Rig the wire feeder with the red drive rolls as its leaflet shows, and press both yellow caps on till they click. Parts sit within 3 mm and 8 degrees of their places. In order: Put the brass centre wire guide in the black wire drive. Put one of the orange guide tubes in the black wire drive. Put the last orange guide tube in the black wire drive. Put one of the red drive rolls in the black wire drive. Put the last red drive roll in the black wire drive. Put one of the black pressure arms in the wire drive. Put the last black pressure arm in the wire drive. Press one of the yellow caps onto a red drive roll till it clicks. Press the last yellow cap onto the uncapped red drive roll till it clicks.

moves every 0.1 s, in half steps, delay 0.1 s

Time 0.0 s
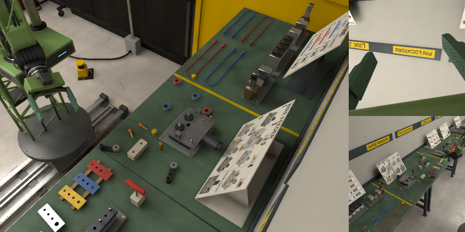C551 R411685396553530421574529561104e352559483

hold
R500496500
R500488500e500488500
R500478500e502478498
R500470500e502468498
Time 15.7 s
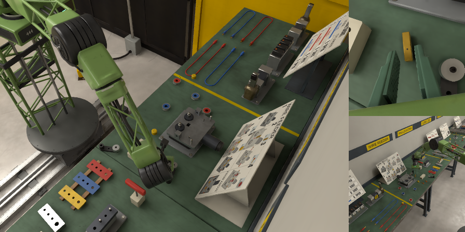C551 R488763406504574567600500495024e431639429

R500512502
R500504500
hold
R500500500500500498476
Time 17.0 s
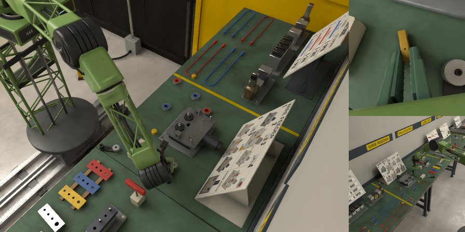C551 R488764406504574567600499495011e431639429

R504454501495506493500
R508460501490512486500
R512456500487520482500
R514452502482522479500
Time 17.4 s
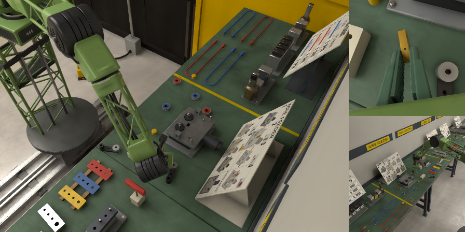C551 R490756407514577562599491488011e428623431

R517454503478522479500
R519456505477522483500
R519460507475522486500
R519464507474522488500
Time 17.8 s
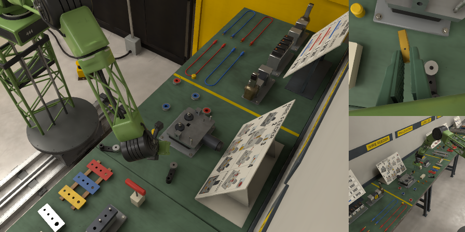C551 R494745408537583542592472473011e424602437

R518466509470520493500
R520470511469518497500
R520474513470518501500
R518478513468518503500
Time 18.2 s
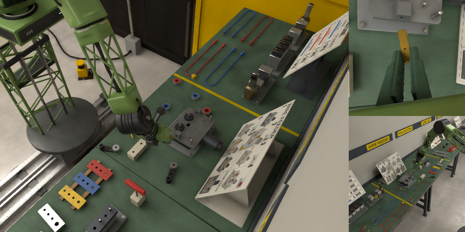C551 R498739410545587519587463468011e426587447

R519480515468516505500
R519482517469514507500
R516488514473514506500
R514492514481512505500
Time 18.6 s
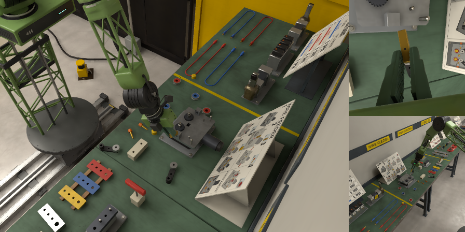C551 R502735413542591493585458467011e432578459

R512492510483510507500
R510494511483510509500
R505496507482508511500
R505498503480506513500
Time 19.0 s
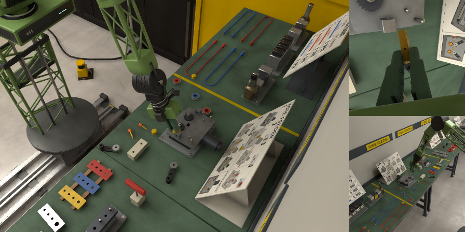C551 R504733415535591477584459466011e437576467

R507496507486504510500
R512494514489502508500
R513494516484506511500
R516496522476510516500
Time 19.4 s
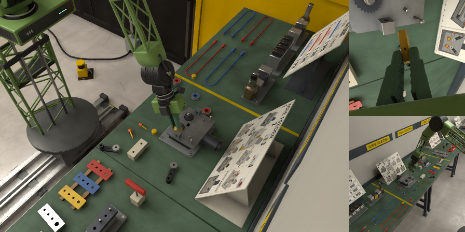C551 R506733417527590466587462468011e442576474

R518498523475514520500
R516498524476516524500
R516500526476514526500
R517502528478516526500
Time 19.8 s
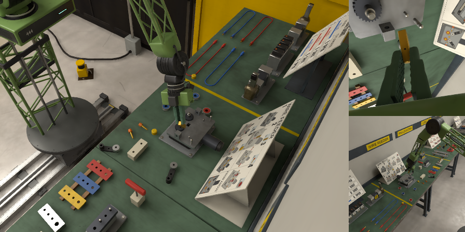C551 R510732423506584446589472465011e453580487

R515508530480518526500
R517510530482518527500
R517514532486520529500
R518520534488520528500
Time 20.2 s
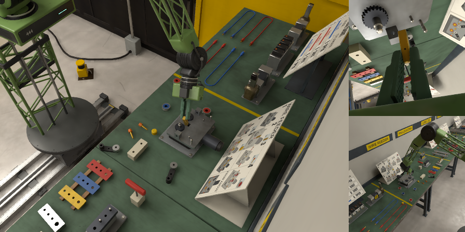C551 R512733429484576438588483457011e464592496

R513528530492520526500
R508532525496520523500
R505528515499516516500
R504522510500510510500
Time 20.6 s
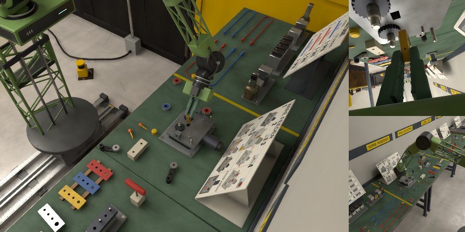C551 R515740435461569439583497444011e473607501

R499510504499504506500
hold
hold
hold
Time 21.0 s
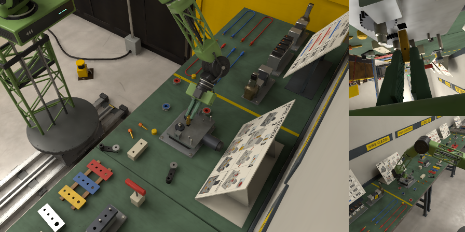C551 R515742436456567440581500442011e474610501

R502506500
R502512500
R502514500
R500514500
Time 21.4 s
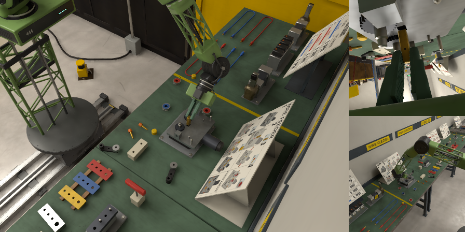C551 R515744436456567440581500442011e475612501

R500516500
R500518500
hold
hold
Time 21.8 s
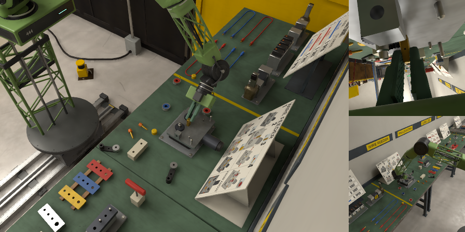C551 R515747436456567440581500442011e475615500

hold
R500502500500500500514
R500502500500500500509
hold
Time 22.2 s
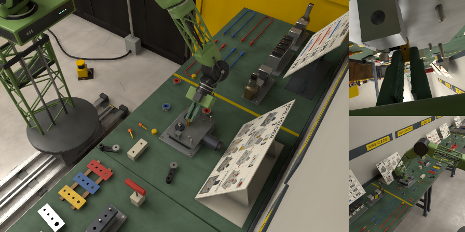C551 R515747436457567439581500442019e475615500

R500500500
hold
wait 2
R500466500
R496438501502502498507
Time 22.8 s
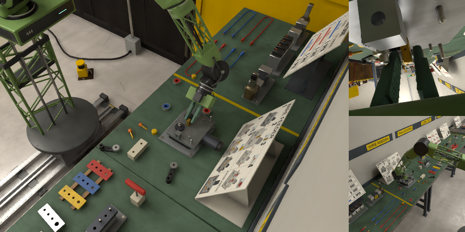C551 R515745436456567439581500442020e475612501

R479450506506510489500
R463484510513518482500
R457502509515522479500
R455504511515524479500
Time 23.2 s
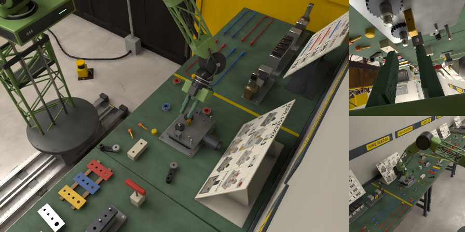C551 R508738437459576450574495432027e468600497

R460508513515524477500
R463510510515526477500
R465508512515528477500
R467508509513528478500
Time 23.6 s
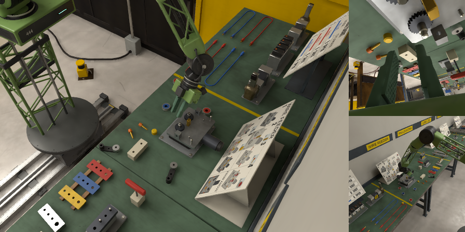C551 R500740440464587466558492419027e462591491

R469506509511526478500
R471506509511528480500
R473508508511528480500
R473508508509528478500
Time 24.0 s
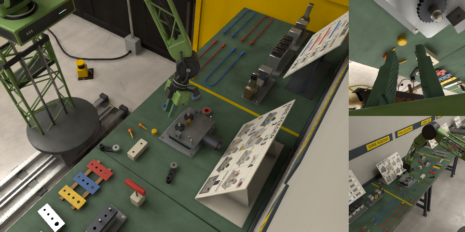C551 R493742442473594479537490408027e455585486

R471506509507530481500
R473506506507530481500
R475506506507530481500
R475504506507532483500
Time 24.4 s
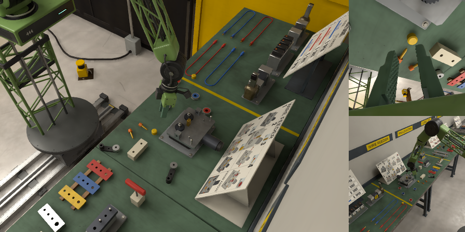C551 R487743444485598489514491401027e449580481

R477506506505532483500
R474508504503532483500
R474506504503532483500
R474506504504532485500
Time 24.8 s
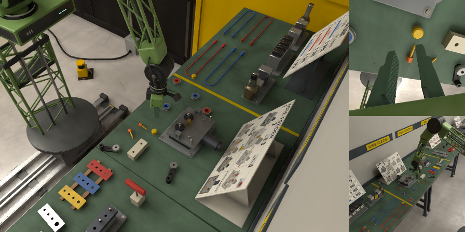C551 R482745445495600494487494401027e444577476

R474506502502532486500
R474506502500532486500
R472508503500534486500
R472508501500534488500
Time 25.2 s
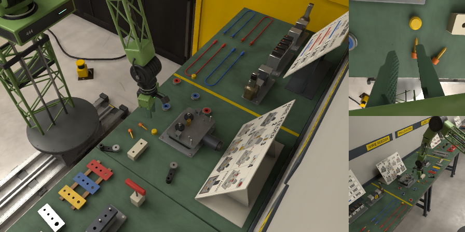C551 R476746446505600495462497408027e440575473

R474506500501530492500
R476506504501526494500
R478506502501526494500
R480506499501524494500
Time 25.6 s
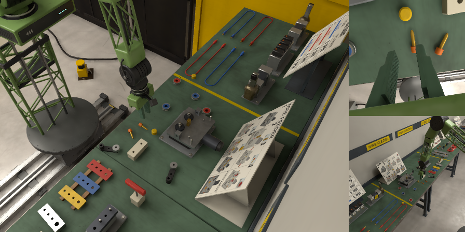C551 R470748446510599493442500418027e438574470

R486504498495514493500
R489504498490506489500
R486504498492512491500
R478506500497520494500
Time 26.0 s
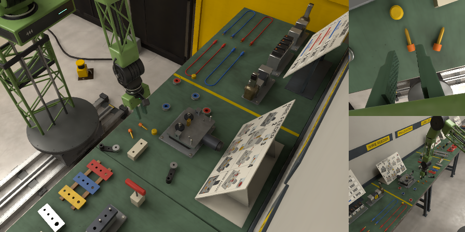C551 R467749445515598487434500425027e437574469

R476508500499524496500
R472510501500526498500
R467512497495530497500
R461516496493532495500
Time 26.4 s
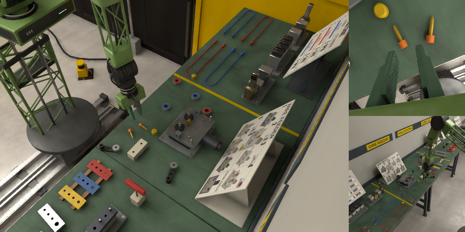C551 R460751445515597482420501440027e436575468

R459522497491532497500
R463524494491528497500
R475522494493522497500
R485516494496514499500
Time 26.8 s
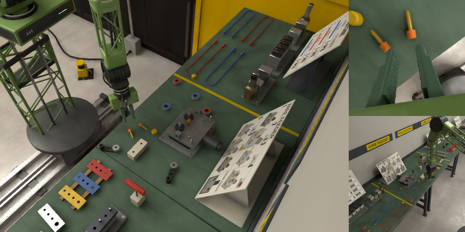C551 R453756444513596474409501459027e438580466

R493510497498506500500
R498504498
hold
hold
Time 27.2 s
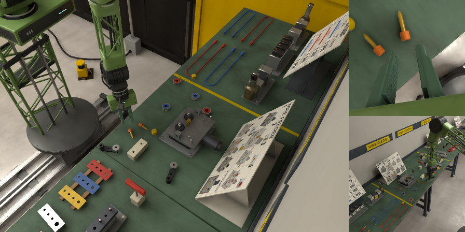C551 R452757443512596473408501461027e439581465

R507516491
R509532482
R507538483
R504532487
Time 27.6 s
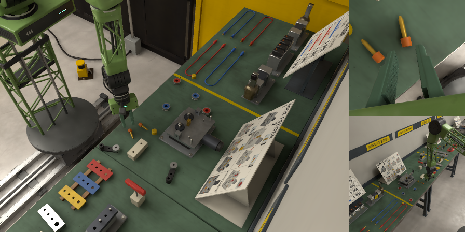C551 R453763441512596473408500461027e440587462

R503526491
R503524495
R502514498
hold
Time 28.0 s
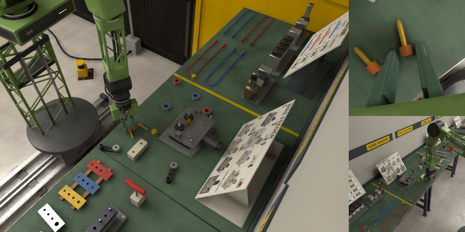C551 R454768439512596473408500461027e442592460

hold
R500500500500500500473
hold
hold
hold
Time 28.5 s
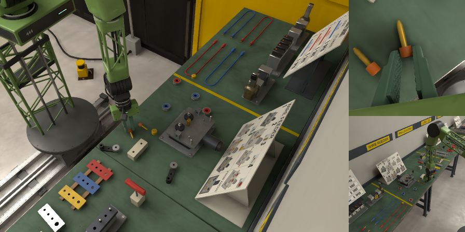C551 R454768439512596473408500461015e442592460

hold
hold
hold
hold
R500480500
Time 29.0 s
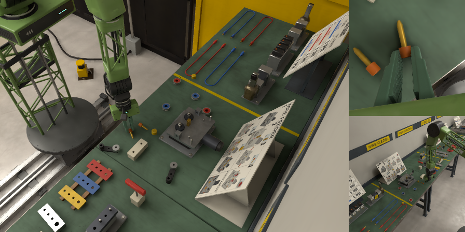C551 R454768439512596473408500461014e442592460

R504460501
R526454512500506498500
R552456522499514494500
R574456528501520492500
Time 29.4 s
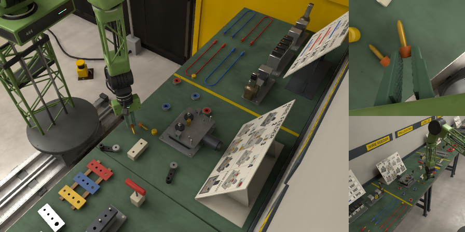C551 R460758442513595472406502466014e442583467

R586454530500526488500
R591458534500530488500
R593462533498530486500
R592462532498532486500
